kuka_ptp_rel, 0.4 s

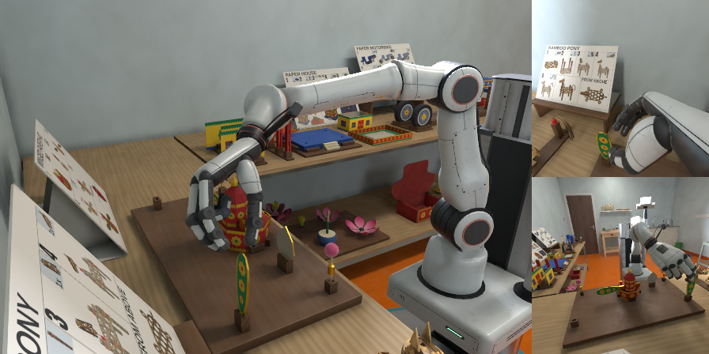R joints 23 8 91 36 63 -47, 692 -43 178, 14 56 -82, 99 -8 12, 34, tips 21 39 176, 34 94 178, 9 94 178, -14 57 94, -30 55 85. Torso joints 221. Base. Camera 985 511 542, -50 -78 -37, -84 54 0

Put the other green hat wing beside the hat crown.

PTP_REL {A1 -0.67, A2 0.44, A3 -0.67, A4 -1.09, A5 -0.49, A6 1.96}
GRIP(25.9)
SET_thumb({thumb_x -0.1, thumb_y 4.3, thumb_z -0.1})
SET_index({index_x 0.0, index_y -2.6, index_z 0.0})
SET_middle({middle_x 0.5, middle_y -4.5, middle_z -0.1})
